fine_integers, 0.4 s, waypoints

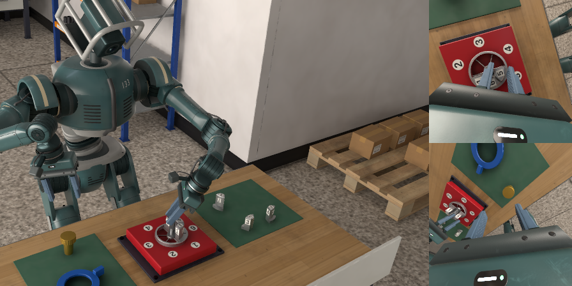R 412 -284 211, 11 19 -98, -56 -80 -22, 62. L 511 4 92, -26 -44 -86, -86 51 0, 29. Base. Camera 1562 -747 1071, -67 57 -48, 60 79 10
41205,-28391,21104,-27891,8802,-665,6158,51147,384,9167,13165,-23002,3680,2918,0,0,0

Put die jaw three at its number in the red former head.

41198,-28391,21112,-27892,8804,-663,6158,52401,3674,13118,14205,-22576,3911,2918,-15,8,-1
